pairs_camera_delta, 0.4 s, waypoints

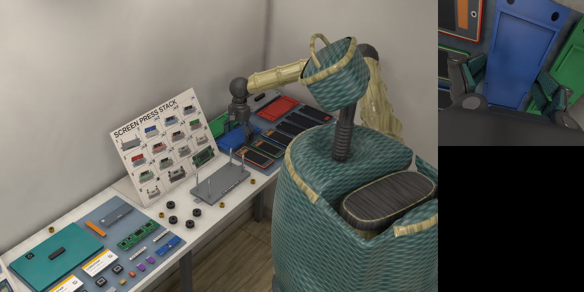R 83 -47 2232, 0 80 60, -76 -39 52, 98. Base. Camera 1306, 1 -81 -59

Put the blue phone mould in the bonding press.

position x=+0 y=+3 z=+2 rotation rx=+0.0 ry=+0.0 rz=+0.1 | base forward=+0 left=+0 turn_left=+0.0
